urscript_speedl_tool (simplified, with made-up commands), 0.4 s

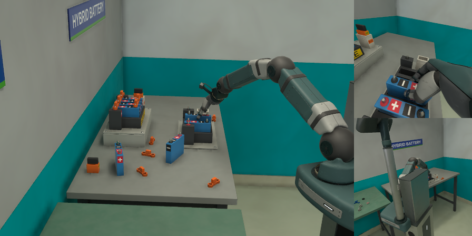R 121 682 1881, -51 86 -2, 15 11 98, 12, tips 14 27 124, 16 61 125, 7 45 63. Base. Camera 798, 1 35 94, 100 -3 0

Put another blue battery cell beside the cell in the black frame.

speedl(in_tool([-0.019, 0.000, 0.032, 0.01, 0.00, -0.01]), a=5)
rq_move(255)
set_thumb([0.002, 0.000, 0.000])
set_index([0.000, 0.003, 0.003])
set_middle([0.000, 0.000, 0.000])
set_base([0.000, 0.000, 0.000])
